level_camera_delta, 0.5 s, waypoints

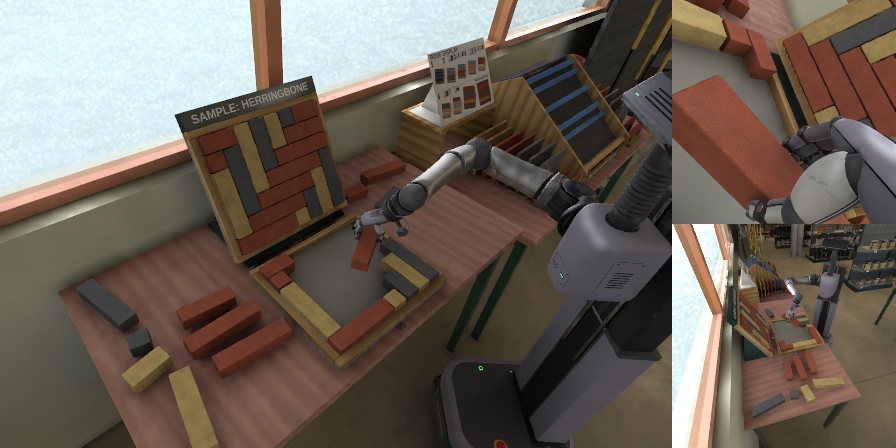R 139 803 844, 0 100 0, -95 0 30, 43, tips 12 12 105, 18 67 106, 3 67 105, -10 67 102. Base. Camera 1720, 4 66 75, 100 -6 0

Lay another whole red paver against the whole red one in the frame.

R472504345498559501485t501531491i500482497m500490498r500496499
